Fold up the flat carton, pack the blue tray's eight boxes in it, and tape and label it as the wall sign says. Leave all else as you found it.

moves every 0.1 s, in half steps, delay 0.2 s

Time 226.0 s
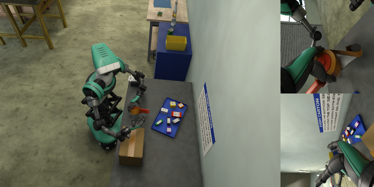C550 R513825469521445581589546508096t517471615i521600625m504600625r488601622l472600605e426881480 L507880523520571433596497527096t516504624i521388618m505388623r487391620l472392600e517878632

Le516478513
L499498502e528456522
Le531446524
Le525452519
hold
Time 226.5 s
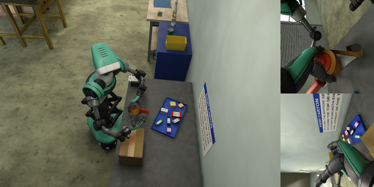C550 R514825468521445581589546508096t517471615i521600625m504600625r488601622l472600605e427881480 L507880523520571433596497527096t516504624i521388618m505388623r487391620l472392600e521871636

hold
Lt495465500
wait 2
L512498507499496502500
L528500516500490504500
L557502530503482508500
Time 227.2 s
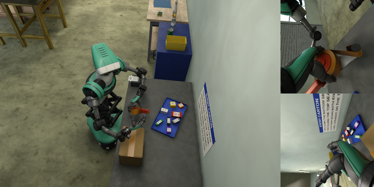C550 R514825468521445581589546508096t517471615i521600625m504600625r488601622l472600605e427881480 L508880523520571433596498527096t516504624i521388618m505388623r487391620l472392600e522868637

L578504541505474513500
L594506550506470516500e499488554
L596508555506468516500
L597506558507468514500
L594508561506468516500
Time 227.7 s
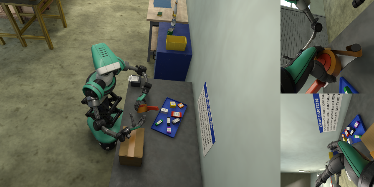C550 R514825468521445581589546508096t517471615i521600625m504600625r488601622l472600605e427881480 L530882535527578443586507550096t516504624i521388618m505388623r487391620l472392600e522866649

L590508566506468516500
L587508571506468516500
L584506574506468516500
L580508579508468516500e490480546
L576508582508468516500
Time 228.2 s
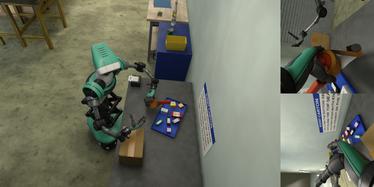C550 R514825468521445581589546508096t517471615i521600625m504600625r488601622l472600605e427881480 L552885553529585456567515573096t516504624i521388618m505388623r487391620l472392600e519865660

L576506582507468514500
L576510582507468514500
L576508582508466516500
L576508584508466516500
L576508584508466516500
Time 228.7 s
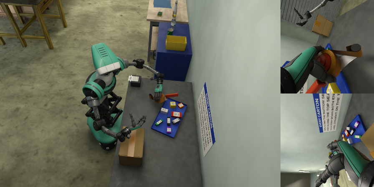C550 R514825468521445581589546508096t517471615i521600625m504600625r488601622l472600605e427881480 L572888575526592470541518590096t516504624i521388618m505388623r487391620l472392600e517861669

L574508583508466516500e501480513
L574508583508466516500
L571508584508466516500
L563508583508466516500
L556508584508464516500
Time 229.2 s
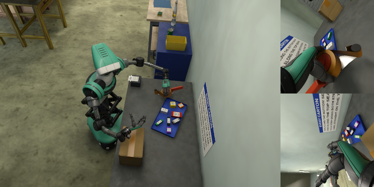C550 R514825468521445581589546508096t517470615i521600625m504600625r488601622l472600605e427881480 L590891597518597483510515598096t515504624i521388618m505388623r487391620l472392600e517857671

L550508584508464516500
L546508582508464516500t495465500i501507503
L542510576509466515500
L537514567509470515500
L529524555508474512500
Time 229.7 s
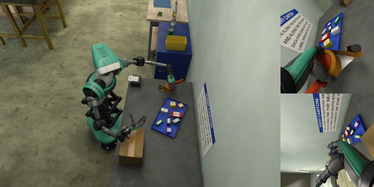C550 R514825468521445581589546508096t517470615i521600625m504600625r488601622l472600605e427881480 L602895618507600494477507597096t515504624i522387618m504388623r487391620l472392600e518855670

L519538536505482509500
L509548519503490503500e500506494
L502546505
L499534502
L497522501
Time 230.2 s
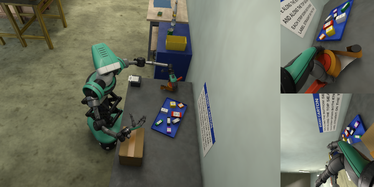C550 R514825468521445581589546508096t517470615i521600625m504600625r488601622l472600605e427881480 L606905625501600497466503594096t514504624i522387618m504388623r487391620l472392600e519855667

L498510499
hold
L500496500t497465500i500507502
hold
hold
L498496499
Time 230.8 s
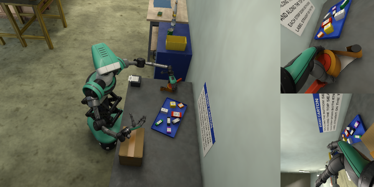C550 R514825468521445581589546508096t517470615i521600625m504600625r488601622l472600605e427881480 L606908625502600497466503594096t514504624i522388618m504388623r487391620l472392600e519857667

hold
Lt499482502i500503501m500511502r501506502
Lt500499500i500500501m500500501r500500501
Lt500501500i500499499m500499499r500499499l500499499
Lt499501500i500499499m500499499r500499499l500498498
Lt499501501i500498498m500498498r500498498l500497498
Lt499501501i500497498m500497498r500497498
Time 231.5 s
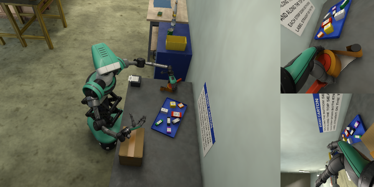C550 R514825468521445581589546508096t517470615i521600625m504600625r488601622l472600605e427881480 L606908625502600497466503594096t515508624i522386617m505386622r487389619l472393600e519857667

Lt500509497i500489493m500492493r500491494l499492493
Lt500518491i500488493m499491492r501491494l500494495
Lt502522487i500489493m499491492r501491494l500495496
Lt501513492m499497498r500496497l500496496
Lt499503497i499497498m500501502r500499500l499496496
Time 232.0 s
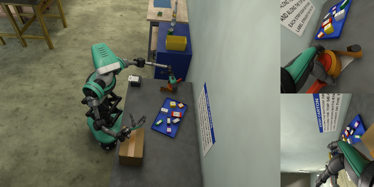C550 R514825468521445581589546508096t517470615i521600625m504600625r488601622l472600605e427881480 L606908625502600497466503594096t515520619i522375610m504378615r487380613l472387596e519857667

Lt499498501m500504503
Li500500501
Li500502502
Li500504503
Li500505503
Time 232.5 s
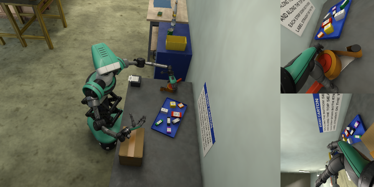C550 R514825468521445581589546508096t517470615i521600625m504600625r488601622l472600605e427881480 L606908625502600498466503594096t515528614i521371608m504378616r488378613l472385594e519857667

Li500505504
Li500504504
Li500504503
hold
hold
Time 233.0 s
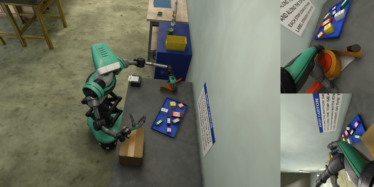C550 R514825468521445581589546508096t517470615i521600625m504600625r488601622l472600605e427881480 L606908625502600498466503594096t515527614i521378614m504379616r488378613l472385594e519857667

hold
L500498500
hold
L500490500
L500476500
L499452502
L499428502
L499424502
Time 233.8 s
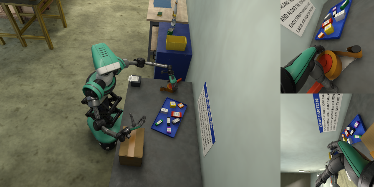C550 R514825468521445581589546508096t517470615i521600625m504600625r488601622l472600605e427881480 L606903625502600498466503594096t515527614i521380614m504379616r488378613l472385594e519855668

L498438499
L500462500
L500482500
hold
hold
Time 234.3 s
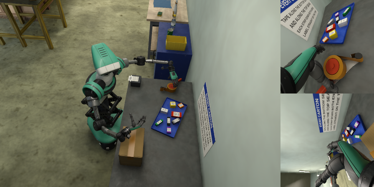C550 R514825468521445581589546508096t517470615i521600625m504600625r488601622l472600605e427881480 L606890625502600498466503594096t515527614i521380614m504379616r488378613l472385594e520851668

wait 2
L500498500
R497488501e501492503 L500488500e499494497
R497472501e502476505 L498474499e498486490
R495456502e503456508 L497458501e496476483
R495446502e503446508 L497446501499500497500e496466479
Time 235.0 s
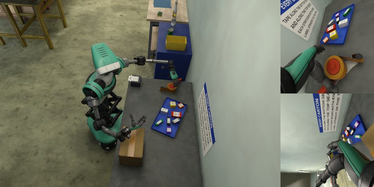C550 R514823468521445581589546508096t517470615i521600625m504600625r488601622l472600605e427879480 L606888625502600498466503594096t515527614i521380614m504379616r488378613l472385594e520850668

R497442501e503442508 L497442501e497460477
R500450500e503444508 L498450499e497456477
R500454500e501444509 L499456497e497454477
R500454500e501444509 L500456500e498450478
R500456500e501444507 L500456500e498448478
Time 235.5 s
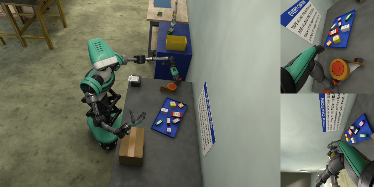C550 R513808469521445581589546508096t517470615i521600625m504600625r488601622l472600605e428865483 L606873625503600497466504594096t515527614i521380614m504379616r488378613l472385594e519840663

R500458500e501446507 L498458499e498448478
R503456499e501444507 L498456499502500501500e498446478
R503456499e501444507 L500456500e498444478
R503458499e503446508 L500458500e499444476
R501464498e502450510 L499466497499500502500e497446475
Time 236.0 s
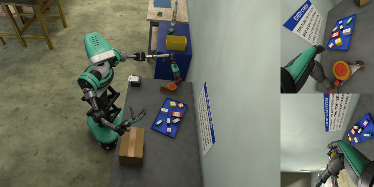C550 R513797469521445581589546508096t517470615i521600625m504600625r488601622l472600605e428850484 L606861625503600498466503594096t515527614i521380614m504379616r488378613l472385594e518826657

R501476498e502460510 L499478497e498454478
Re501482507 Le500476485
hold
R502502501
hold
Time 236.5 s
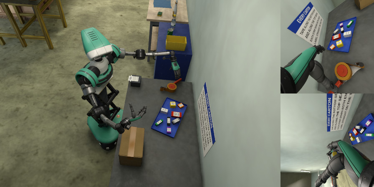C550 R514793468521445581589546508096t517470615i521600625m504600625r488601622l472600605e429843486 L605858625502600497466503594096t515527614i521380614m504379616r488378613l472385594e518818653

hold
hold
L499498502 B500496501
B501490503
B503482506
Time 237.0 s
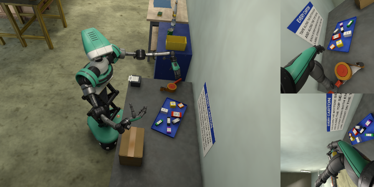C550 R514793469521445581589546508096t517470615i521600625m504600625r488601622l472600605e429843486 L606858625502600497466503594096t515527614i521380614m504379616r488378613l472385594e517818653

B504475509
B505467512
B506461514
B507455516
B508449518
